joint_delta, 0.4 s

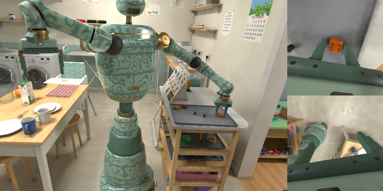R joints 94 -9 67 106 24 145 23, 336 -485 422, 0 0 -100, 0 -100 0, 110. L joints 24 62 -39 59 95 -78 -29, 362 591 25, -1 0 -100, 63 78 -1, 46. Torso joints 463. Base. Camera 1094 -479 610, -81 46 -37, 48 88 5

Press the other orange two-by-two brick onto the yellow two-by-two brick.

L501495500493495504496500 B500500500
